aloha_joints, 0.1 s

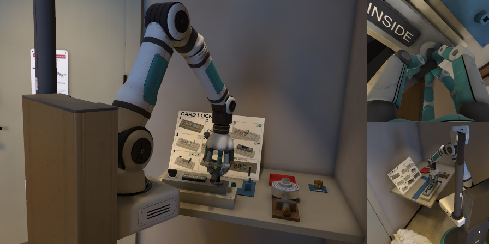R joints -7 18 116 0 48 80, 515 57 118, -2 0 -100, 28 -96 -1, 14, tips 0 -15 145, 24 -7 144, 5 12 145, -8 15 142, -15 -11 142. Torso joints 710. Base. Camera -437 -701 528, 70 69 -19, 71 -70 5
[-0.122, 0.315, 2.020, 0.005, 0.831, 1.404, 0.09, 0.000, -0.015, 0.145, 0.024, -0.007, 0.144, 0.005, 0.012, 0.145, -0.008, 0.015, 0.142, -0.015, -0.011, 0.142, 0.710, 0.000, 0.000, 0.000]

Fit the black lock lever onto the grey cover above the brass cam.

[-0.120, 0.334, 2.025, 0.009, 0.816, 1.399, 0.00, 0.000, 0.006, 0.132, -0.003, 0.001, 0.128, -0.010, -0.013, 0.123, 0.005, -0.005, 0.127, 0.004, 0.001, 0.128, 0.708, 0.000, 0.000, 0.000]
